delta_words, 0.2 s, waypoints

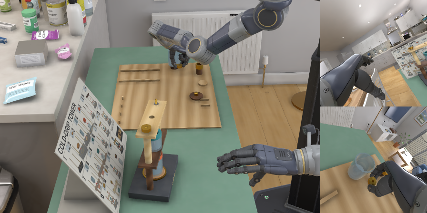R 56 958 1840, 0 100 0, 87 0 49, 21, tips 15 29 124, 23 64 126, 6 66 125, -9 40 59, -21 39 54. L 166 724 818, -71 69 12, 70 71 9, 96, tips 15 12 123, 21 -106 124, 4 -106 125, -13 -107 122, -28 -104 102. Base. Camera 1013, -2 54 84, 100 3 0

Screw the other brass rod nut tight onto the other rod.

R up 14 tipaway 0 close 15t502521494i498489497m500490496r500501498l500501498 L right 0 B500500500
